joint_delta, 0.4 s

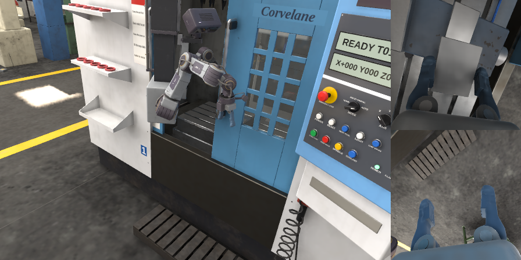R joints 159 -8 -61 94 -72 -62 156, 328 -371 504, 9 2 -100, 58 -81 4, 72. L joints 138 21 -21 100 -20 -21 -50, 444 349 259, 34 -21 -92, -51 -86 1, 59. Torso joints 555. Base. Camera 199 -1457 1039, -1 88 -48, 100 4 6

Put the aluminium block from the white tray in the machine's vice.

L449535506386473435472491 B500500500
